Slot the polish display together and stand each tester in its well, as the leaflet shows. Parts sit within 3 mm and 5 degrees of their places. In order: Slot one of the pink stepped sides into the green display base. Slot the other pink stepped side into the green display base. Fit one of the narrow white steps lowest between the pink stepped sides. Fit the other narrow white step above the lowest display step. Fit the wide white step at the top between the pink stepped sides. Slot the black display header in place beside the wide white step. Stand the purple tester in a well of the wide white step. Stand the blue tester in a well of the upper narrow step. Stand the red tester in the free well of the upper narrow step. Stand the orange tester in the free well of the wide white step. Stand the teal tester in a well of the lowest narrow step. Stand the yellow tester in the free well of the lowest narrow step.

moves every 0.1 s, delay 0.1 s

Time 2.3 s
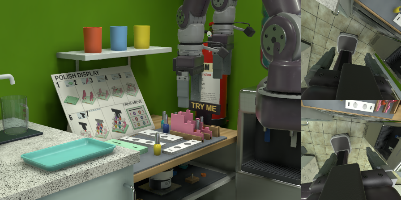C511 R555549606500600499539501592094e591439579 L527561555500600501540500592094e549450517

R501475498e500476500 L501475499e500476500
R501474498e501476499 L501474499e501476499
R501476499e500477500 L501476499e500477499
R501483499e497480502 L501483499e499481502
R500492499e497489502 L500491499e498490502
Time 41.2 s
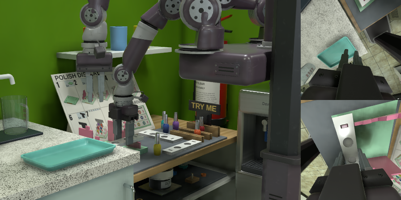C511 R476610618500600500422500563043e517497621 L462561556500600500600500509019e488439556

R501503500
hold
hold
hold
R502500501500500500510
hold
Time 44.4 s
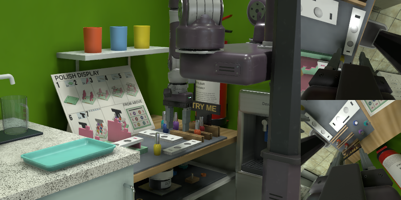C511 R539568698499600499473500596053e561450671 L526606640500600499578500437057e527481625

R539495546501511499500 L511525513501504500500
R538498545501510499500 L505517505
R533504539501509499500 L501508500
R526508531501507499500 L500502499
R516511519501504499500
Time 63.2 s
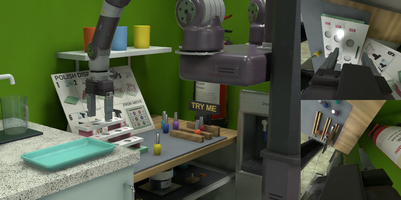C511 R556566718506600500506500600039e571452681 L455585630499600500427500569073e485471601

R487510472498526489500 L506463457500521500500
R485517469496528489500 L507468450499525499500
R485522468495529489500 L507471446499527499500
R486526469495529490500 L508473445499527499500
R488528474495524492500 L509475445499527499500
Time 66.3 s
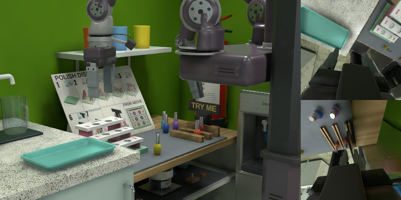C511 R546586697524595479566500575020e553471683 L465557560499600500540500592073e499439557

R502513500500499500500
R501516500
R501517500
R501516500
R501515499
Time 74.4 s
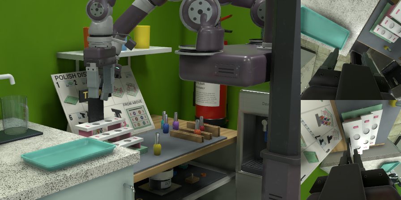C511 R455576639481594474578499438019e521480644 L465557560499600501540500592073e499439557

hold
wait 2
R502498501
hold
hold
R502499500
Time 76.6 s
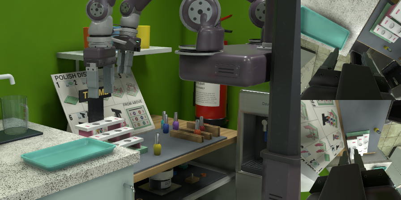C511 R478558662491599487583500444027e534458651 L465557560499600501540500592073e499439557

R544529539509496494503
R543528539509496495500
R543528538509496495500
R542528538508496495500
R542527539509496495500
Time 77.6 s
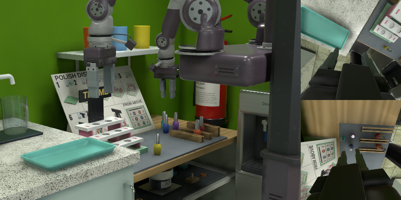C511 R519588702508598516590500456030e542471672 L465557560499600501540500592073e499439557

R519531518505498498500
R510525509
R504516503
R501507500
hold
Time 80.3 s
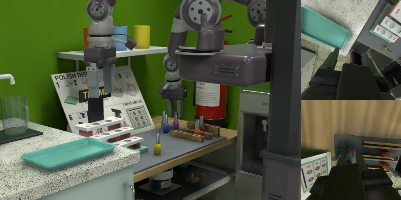C511 R524607707509598520591500457030e541488676 L465557560499600501540500592073e499439557

hold
hold
R501499499500500500479
hold
hold
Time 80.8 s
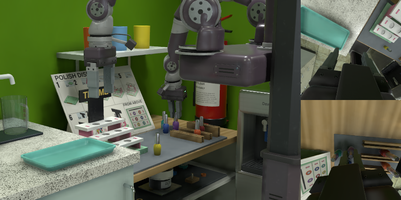C511 R524608707509598520591500457019e541488676 L465557560499600500540500592073e499439557

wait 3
R501492500
R501484499
R501472498
R501462495500499500500
R500450489500497500500
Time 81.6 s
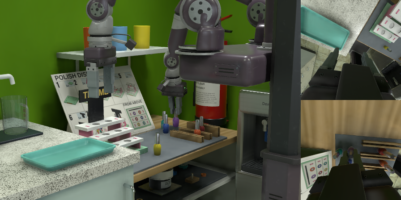C511 R524599707509597520591501458019e543479674 L465557560499600500540500592073e499439557

R499444481500495500500
R497445470499491499500
R494453459499488499500e503455469 Le501500500
R490467449499485499500
R485480442499482500500
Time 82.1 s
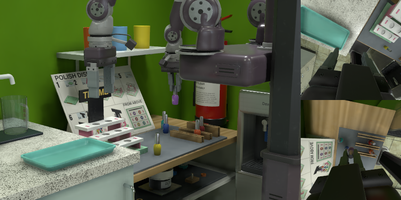C511 R522574692505597522596501472019e545455659 L465557560499600500540500592073e499439557

R480491440499479500500
R476495440499478500500
R472498441499477500500
R467498444499477500500
R461498448499477500500
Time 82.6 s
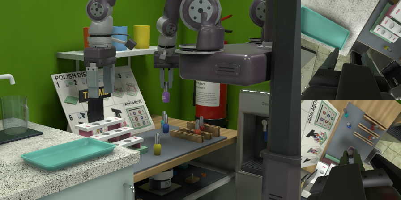C511 R509570662498597523600500509019e540452639 L465557560499600500540500592073e499439557

R457499451499477500500
R452500455499477501500
R448501459499477501500
R445502464499477501500
R442503468499477501500
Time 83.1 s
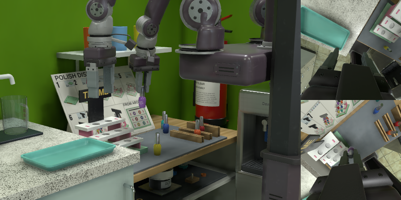C511 R483570636489598519586500551019e530458626 L465557560499600500540500592073e499439557

R441505473499478501500
R442508477500480501500
R448512482500483501500
R458514487500487502500
R474515493499491502500
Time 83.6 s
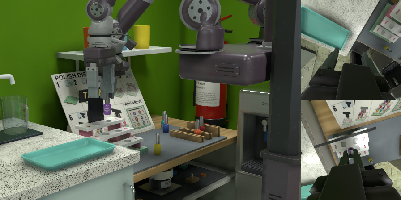C511 R457574625485598515567499574019e520477621 L465557560499600500540500592073e499439557

R489513497
R497508500
hold
R501499500
hold
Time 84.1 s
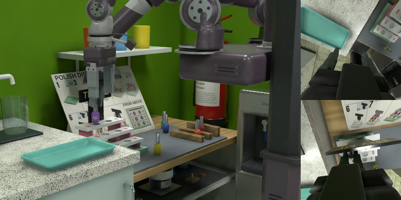C511 R452579624483598513563501578019e518482622 L465557560499600501540500592073e499439557

hold
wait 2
R502501501500499500500
R502503500
R502504500
R502504500
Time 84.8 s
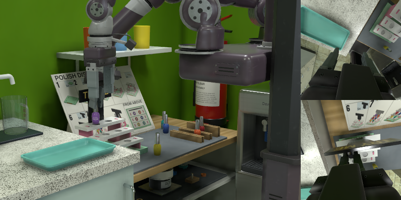C511 R452580624483598513562501579019e518483622 L465557560499600501540500592073e499439557

R502504500
R502503500
R501503500
R501502500
hold
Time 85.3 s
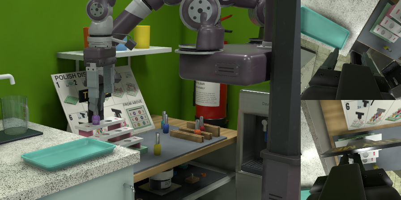C511 R452582624483598513562501579019e518484622 L465557560499600501540500592073e499439557

hold
R502501501500500500510
R502501501500500500508
hold
hold
hold
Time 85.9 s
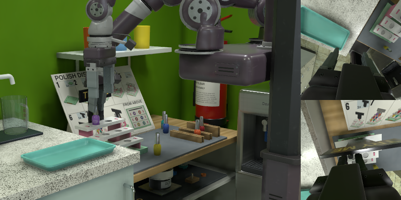C511 R452583624483598513562501579027e518485622 L465557560499600501540500592073e499439557

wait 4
R502498500
hold
hold
hold
R501493500
R501485500
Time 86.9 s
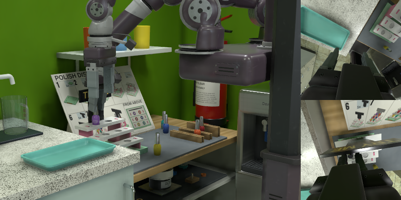C511 R452581624483598513562501579027e518484622 L465557560499600501540500592073e499439557

R502473501
R504462503
R506450506
R509444510500500499500
R516447517499500498500
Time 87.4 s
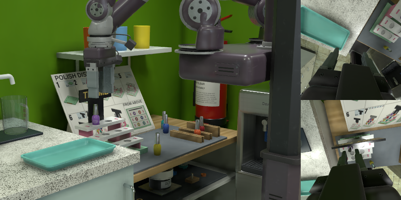C511 R454562627482598513562501579027e523468623 L465557560499600501540500592073e499439557

R523456525
R531475534498501497500
R536494539498501496503
R540511543498501496500
R540521544498501496500
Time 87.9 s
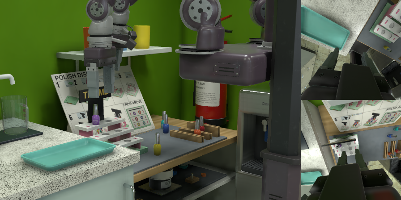C511 R469552644486599510562501578030e532454633 L465557560499600501540500592073e499439557

R541526543497501496500
R540526543497501496500
R540525543498501497500
R541525543498501497500
R541525543498501497500
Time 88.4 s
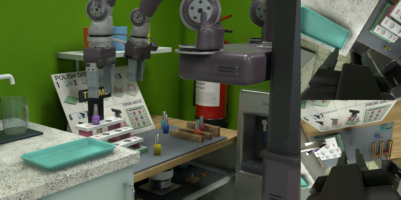C511 R490567669493600504563501577030e536456649 L465557560499600501540500592073e499439557

R540526543498501496500
R539528542498500496500
R537530541499500497500
R535535538499501498500
R531540533499501498500
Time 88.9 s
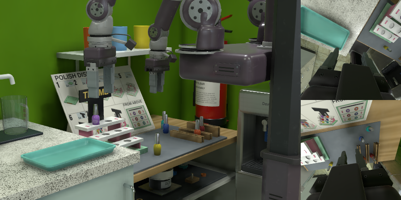C511 R507582689498600500564501577030e540466667 L465557560499600501540500592073e499439557

R522540524
R514538515500500499500
R507528507
R503518502
R501508500
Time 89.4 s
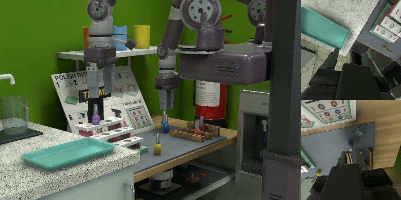C511 R514599696499600499564501577030e540480675 L465557560499600501540500592073e499439557

R501503499
hold
hold
R500499500
hold
hold
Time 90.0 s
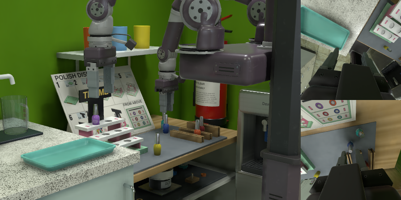C511 R513599696499600500564501577030e540481675 L465557560499600500540500592073e499439557

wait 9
R499504499
R499509498
R500511499
R500509500
R501509500
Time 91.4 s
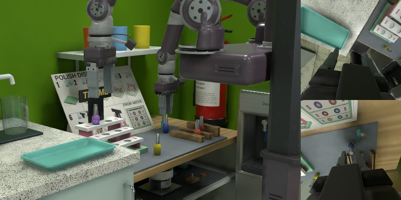C511 R513604696500600500564501576030e539485676 L465557560499600501540500592073e499439557

R501508499
R501508499
R501507499
R501504500
hold
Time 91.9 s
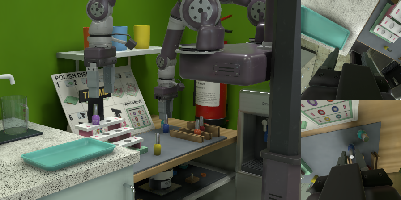C511 R513607696499600500564501577030e538488676 L465557560499600501540500592073e499439557

hold
hold
R501499499500500500479
hold
hold
hold
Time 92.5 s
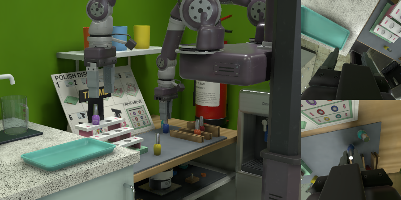C511 R513608696499600500564501577019e538488676 L465557560499600500540500592073e499439557

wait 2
R501493500
R500486499
R496477492
R491470483
R482465472
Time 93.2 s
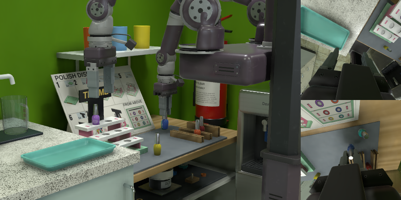C511 R510598691499600500564500577019e538480673 L465557560499600500540500592073e499439557

R476465463
R472468456500499499500
R470471453
R469474452
R469476451
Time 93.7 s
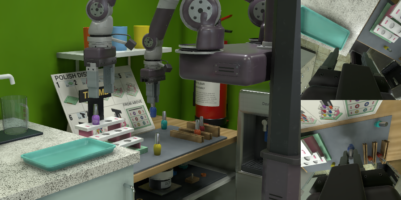C511 R497584670500600501564499577019e532468655 L465557560499600500540500592073e499439557

R469478451
R468480450499499501500
R467483449
R467487449
R468496450
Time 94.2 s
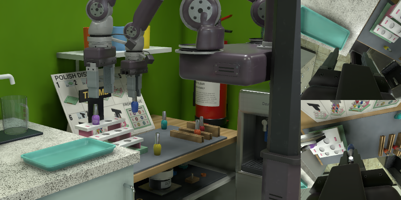C511 R481574644500600501563499578019e527465638 L465557560499600500540500592073e499439557

R470507454
R478519465499499500500
R487527478
R495525489
R499517496
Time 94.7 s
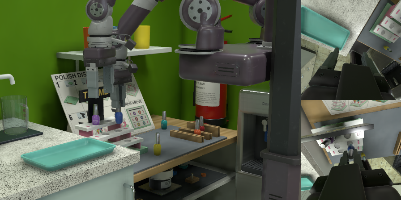C511 R471584629501600500562499578019e520478628 L465557560499600501540500592073e499439557

R500508499
R501503500500500501500
hold
hold
hold
hold
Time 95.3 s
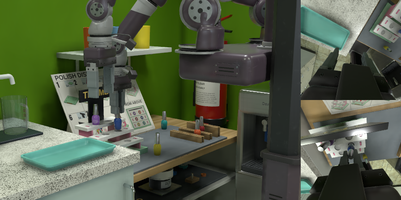C511 R470586628500600500562500578019e520479628 L465557560499600501540500592073e499439557

R501501501
R501503501
R501504500
R501504500
R501504500
R501503500
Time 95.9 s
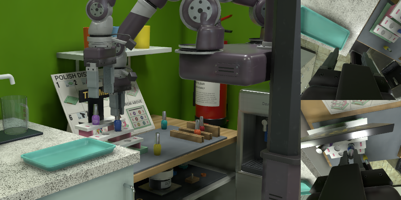C511 R470589628500600500562500578019e519481629 L465557560499600501540500592073e499439557

R501503500
hold
hold
hold
hold
R502500500500500500510
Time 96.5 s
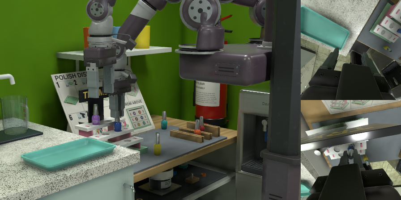C511 R470589628500600500562500578019e519482629 L465557560499600501540500592073e499439557

R502500500500500500508
R501500500
hold
hold
hold
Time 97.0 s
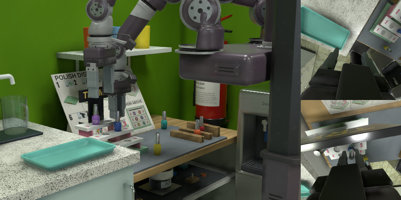C511 R470590628500600500562500578027e519483628 L465557560499600501540500592073e499439557

hold
hold
R502499501
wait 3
R502493500
R502486501
R504475502
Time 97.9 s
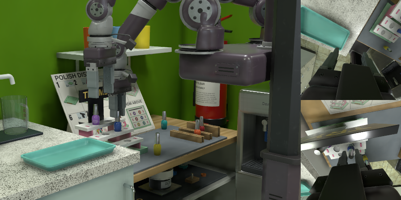C511 R471586629500600500562500578027e519480629 L465557560499600501540500592073e499439557

R507467505
R516461511
R526462518
R537473526
R546487532500501499500
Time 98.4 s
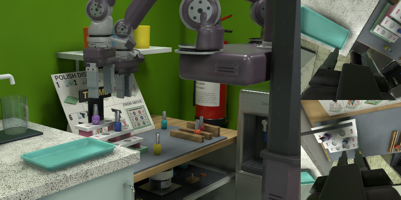C511 R480571636499600500562501578027e528462633 L465557560500600501540500592073e499439557

R550500535
R550508535500501499503
R551512535
R550513534
R551513534
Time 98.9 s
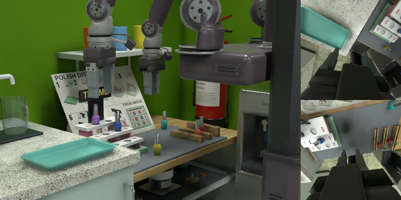C511 R504575654500600499563501577030e537456645 L465557560499600501540500592073e499439557

R551513534
R550513535501501500500
R550513535
R550514534
R549516534
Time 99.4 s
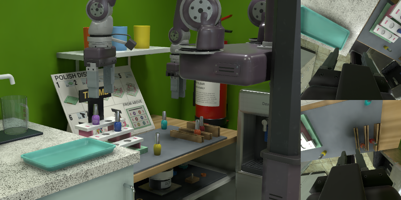C511 R529582673499600499564501577030e546458662 L465557560499600501540500592073e499439557

R547520533
R544525530
R534529523
R523530515
R512524508500501500500e507524510 Le499500500
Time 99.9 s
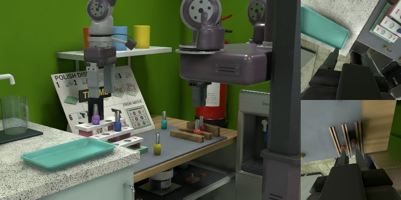C511 R548595687500600500564500577030e555469678 L465557560499600501540500592073e499439557

R505516503e505517502 Le498500500
R502507500
hold
hold
hold
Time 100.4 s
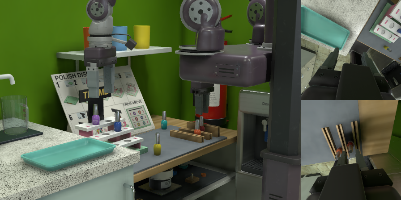C511 R549599687500600500565500576030e556473679 L465557560499600501540500592073e499439557

hold
hold
hold
R500499499
hold
R500500499
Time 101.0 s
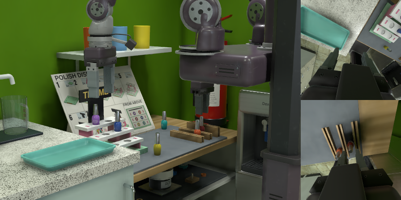C511 R549599687500600500565500576030e556473679 L465557560499600500540500592073e499439557

hold
hold
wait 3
R501504499
R500509499
R500510499
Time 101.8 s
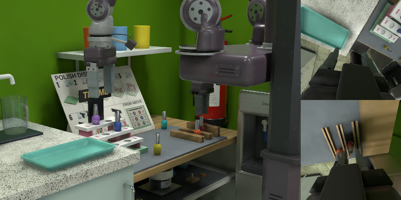C511 R548602687500600500565500576030e556475679 L465557560499600500540500592073e499439557

R500509500
R501508500
R501508499
R501508499
R501507500
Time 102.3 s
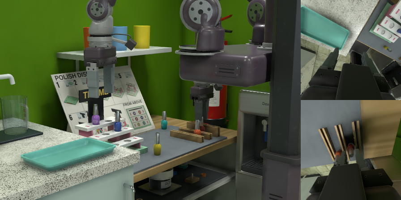C511 R548606687500600500565500576030e555480679 L465557560499600500540500592073e499439557

R501504500
hold
hold
Re502501496 Le499500500
hold
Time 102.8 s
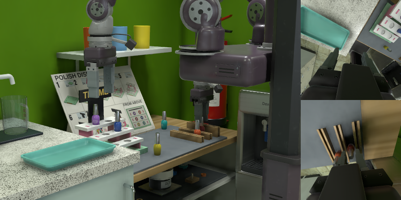C511 R548608687500600500565500576030e556481679 L465557560499600500540500592073e499439557

hold
hold
R500499500501500500479
hold
R501500499
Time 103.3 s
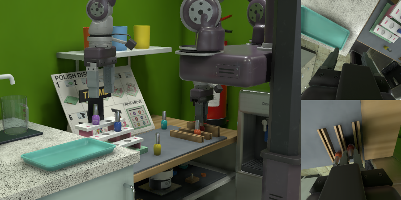C511 R548608687500600500565500576019e556481679 L465557560499600500540500592073e499439557

Re501501498
Re502501497
Re502501497
Re502501497
Re502501497
Re502501498
Re502501497
Re502501497
R501498500
R501493499
R500486499e496486504 Le501500500
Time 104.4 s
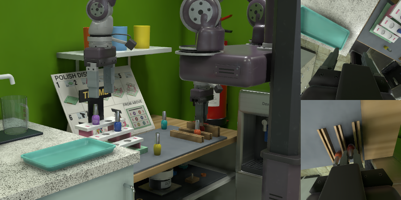C511 R548607687500600500565500576019e556480679 L465557560499600500540500592073e499439557

R499473499
R498462497
R493451494
R487445489
R479445482
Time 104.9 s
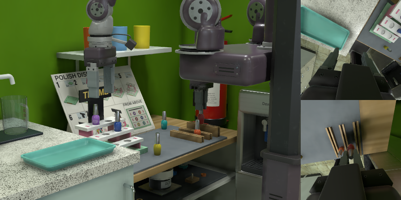C511 R546589686499600501565500576019e556461673 L465557560499600500540500592073e499439557

R470451476499500500500
R462461470
R456470467
R453477464
R452481463499499501500
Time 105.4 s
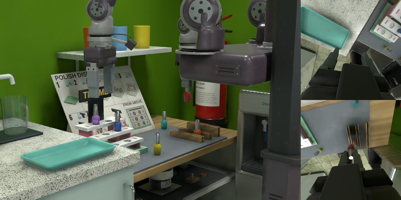C511 R528568671500600501565499576019e551447654 L465557560499600500540500592073e499439557

R451483462
R451483461
R450485461
R450487461
R450491461
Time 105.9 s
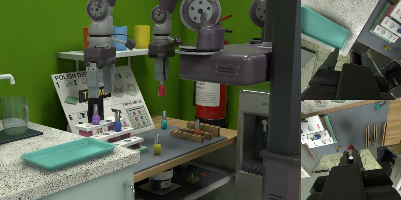C511 R503560651500600501564499577019e542447639 L465557560499600500540500592073e499439557

R449494461
R449498461499499502500
R450503461
R451512462
R454521463
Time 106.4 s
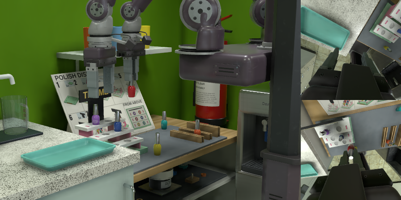C511 R477559631500600500563500577019e529459628 L465557560499600500540500592073e499439557

R460533469
R468543475499500502500
R480546484
R490541491
R497530496
